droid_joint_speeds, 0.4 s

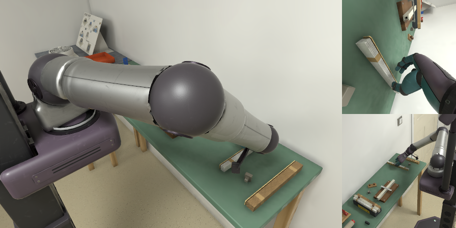R joints 76 81 49 87 4 35 -163, 540 -214 46, 64 -2 -76, 3 100 1, 32, tips 15 24 124, 24 71 125, 6 71 125, -10 40 66, -22 39 59. Torso joints 832. Base. Camera -29 -531 594, 50 66 -56, 77 -63 -5

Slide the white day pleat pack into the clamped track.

[0.03, 0.17, 0.10, -0.09, -0.26, -0.01, 0.15, 0.63, 0.000, -0.017, 0.002, 0.000, 0.007, 0.002, 0.000, 0.005, 0.004, 0.001, 0.000, 0.004, 0.000, 0.000, 0.000, -0.001, 0.000, 0.000, 0.000]
